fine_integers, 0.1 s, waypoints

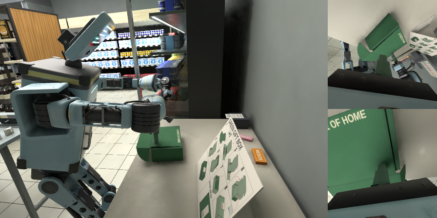R 414 -53 99, 1 0 -100, -22 -98 0, 0. L 514 216 179, -25 -70 -68, 44 -70 56, 0. Base. Camera 338 -903 604, 14 93 -35, 98 -18 -7
41425,-5257,9892,31213,-3435,99,0,51380,21573,17871,23321,4310,-5202,0,0,0,0

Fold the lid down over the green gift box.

41412,-5205,9555,31278,-3581,48,0,50954,21871,18274,24121,3804,-5532,0,-11,-22,6
